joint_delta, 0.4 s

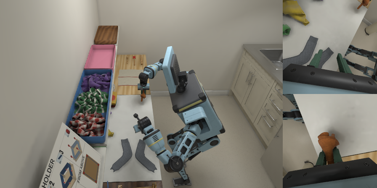R joints 125 76 -92 127 91 -90 -38, 402 -345 83, -1 1 -100, 100 -1 -1, 19. L joints 94 56 -37 119 102 -92 -9, 459 212 201, 10 -52 -85, -94 -34 10, 48. Torso joints 317. Base. Camera 518 1239 1348, -5 -78 -62, -100 5 2

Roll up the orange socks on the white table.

R477538493492477520454499 L516509480511455461482503 B500500500
